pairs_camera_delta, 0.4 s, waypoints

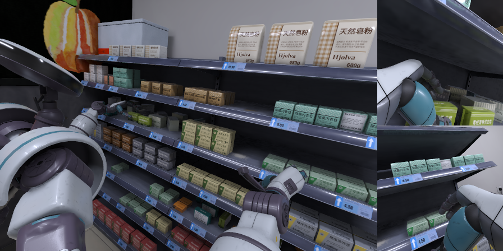R 296 184 655, 10 24 96, 91 -41 1, 87, tips 22 5 154, 30 113 155, 6 112 154. L -410 -95 1411, 84 54 -9, -49 67 -55, 53, tips 22 -21 153, 30 -96 155, 6 -93 154. Base. Camera 1501, 10 -96 -26

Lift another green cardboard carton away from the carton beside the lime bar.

R: position x=-57 y=-44 z=+74 rotation rx=+9.2 ry=-3.6 rz=+3.0 grip=-5 thumb thumb_x=+0 thumb_y=-1 thumb_z=+0 index index_x=+0 index_y=-1 index_z=+0 middle middle_x=+0 middle_y=+0 middle_z=+0 | L: position x=-14 y=-16 z=-33 rotation rx=+0.8 ry=-1.0 rz=-0.7 grip=-3 thumb thumb_x=+0 thumb_y=-2 thumb_z=+0 index index_x=+1 index_y=+3 index_z=+0 middle middle_x=+0 middle_y=+0 middle_z=+0 | base forward=+0 left=+0 turn_left=+0.0
